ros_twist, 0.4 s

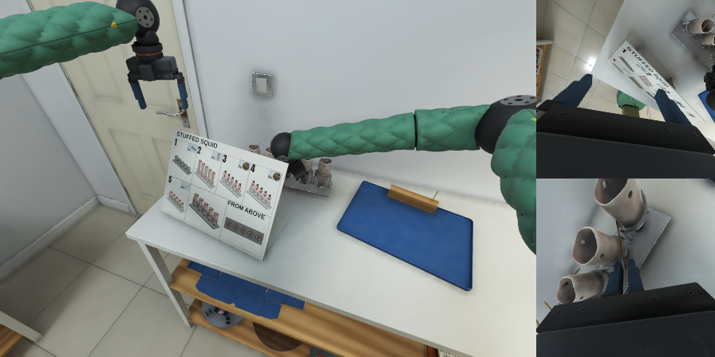R 858 -123 82, 42 -36 -83, -88 -39 -28, 10. L 806 300 374, 0 0 -100, 0 -100 0, 110. Base. Camera 152 2 636, 77 0 -63, 0 -100 0

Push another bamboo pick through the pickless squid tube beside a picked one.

right_twist: {linear: {x: -0.002, y: 0.000, z: -0.002}, angular: {x: 0.00, y: 0.00, z: 0.00}}
right_gripper: {position: 0.003}
left_twist: {linear: {x: 0.000, y: 0.000, z: 0.000}, angular: {x: 0.00, y: 0.00, z: 0.00}}
left_gripper: {position: 0.110}
cmd_vel: {linear: {x: 0.000, y: 0.000}, angular: {z: 0.000}}
